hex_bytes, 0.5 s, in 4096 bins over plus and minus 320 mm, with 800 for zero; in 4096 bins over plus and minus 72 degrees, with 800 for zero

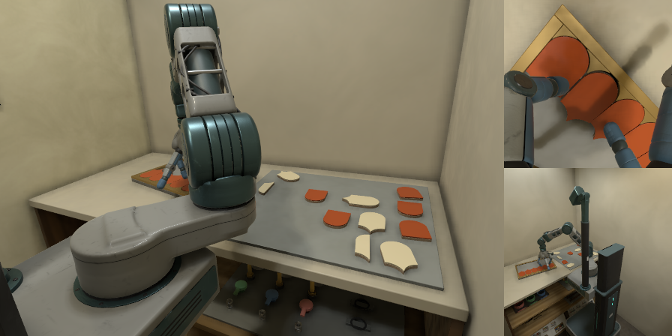R -200 327 885, -1 100 1, -79 -1 62, 67, tips 0 -44 158, 123 0 139, 0 42 157, -123 0 139. Base. Camera 379, -2 33 94, 100 5 0

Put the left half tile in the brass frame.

8008027AF80580580096C800800800800800800800800800800800800800800800
